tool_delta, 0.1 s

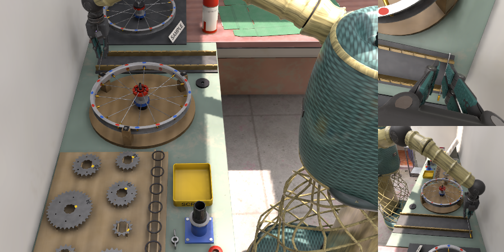R -365 1038 1447, 0 100 -1, -100 0 7, 17. Base. Camera 1130, 0 72 70, 100 0 0

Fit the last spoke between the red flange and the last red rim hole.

R489516525499499493500
